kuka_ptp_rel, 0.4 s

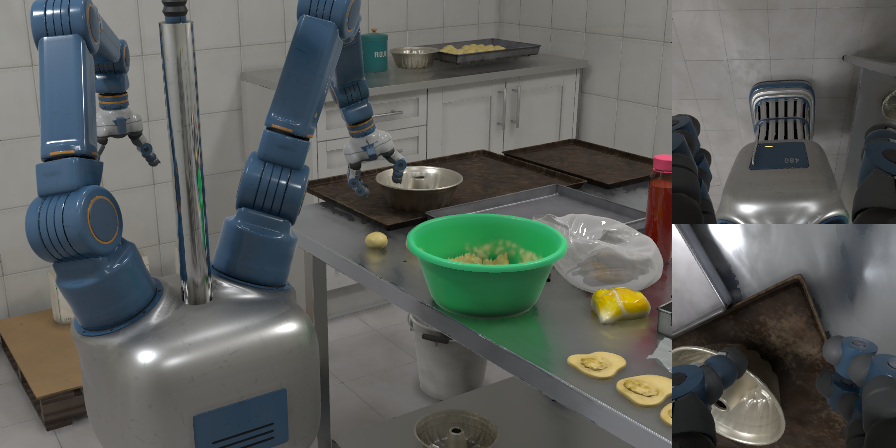R joints 31 1 -17 119 -43 42 -80, 238 -537 104, -7 -30 -95, 47 83 -29, 53, tips 0 -39 116, 15 37 117, -16 37 117. L joints -49 36 -24 90 -4 66 120, 447 -30 177, 0 0 -100, 0 -100 0, 115, tips 0 72 116, 15 -71 117, -15 -71 117. Torso joints 94. Camera -1323 494 638, 82 -48 -32, -51 -86 -2

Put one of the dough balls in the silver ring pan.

R: PTP_REL {A1 3.24, A2 -6.07, A3 -3.54, A4 7.42, A5 10.92, A6 0.06, A7 16.12}
R: GRIP(58.3)
